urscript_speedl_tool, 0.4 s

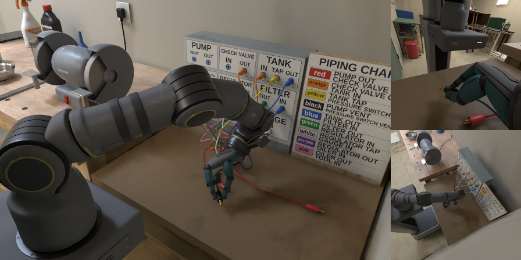R 51 515 562, -1 79 -61, -100 -5 -5, 4, tips 14 25 104, 13 47 106, 5 37 53. Base. Camera 550, 0 51 86, 100 1 0

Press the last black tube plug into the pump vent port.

speedl(in_tool([-0.033, 0.129, -0.059, -0.70, -0.11, 0.97]), a=5)
rq_move(255)
set_thumb([0.005, 0.019, -0.008])
set_index([0.005, -0.019, -0.011])
set_middle([0.000, 0.000, 0.000])
set_base([0.000, 0.000, 0.000])
